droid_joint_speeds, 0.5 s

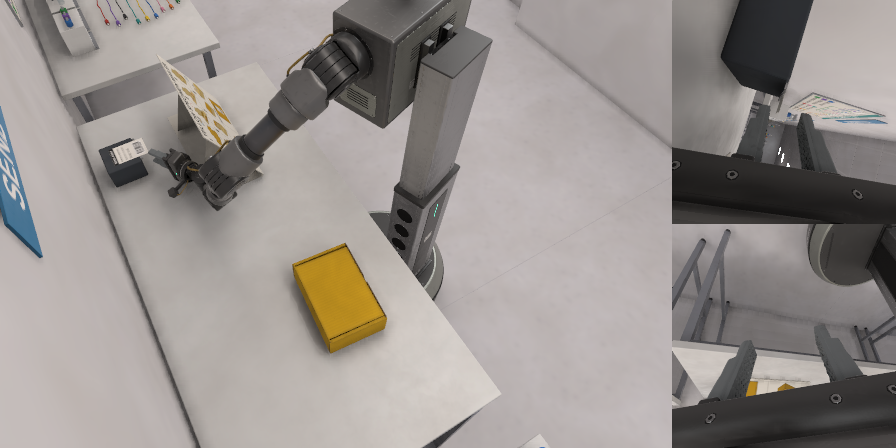R joints 69 64 -91 108 -54 8 30, 431 -316 143, 0 50 -87, -98 -15 -9, 62. L joints 31 48 -94 62 63 -20 -7, 597 520 81, 98 19 -5, 4 8 100, 30. Torso joints 902. Base. Camera -526 941 1289, 35 -42 -84, -76 -64 0

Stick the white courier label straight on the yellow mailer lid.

[0.00, 0.00, 0.00, -0.01, 0.00, 0.00, 0.00, 0.44, 0.03, -0.09, 0.04, -0.20, -0.06, 0.07, 0.07, 0.73, 0.000, 0.000, 0.000, 0.000]
